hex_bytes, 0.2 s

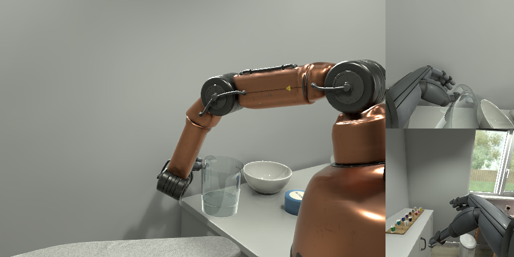R 795 453 1467, 5 57 82, 92 -35 19, 81, tips 13 -10 103, 18 89 104, 3 90 105, -11 90 102. L 56 718 1742, 77 16 62, 63 -3 -78, 16, tips 12 -24 104, 18 -54 105, 4 -52 104, -10 -55 102. Camera 1632, 1 33 94, 100 -4 0

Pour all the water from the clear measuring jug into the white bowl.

8008008008008008000008008008008008008008008008008008008007FD831806800800800C408008008008008008008017F17F8800800800
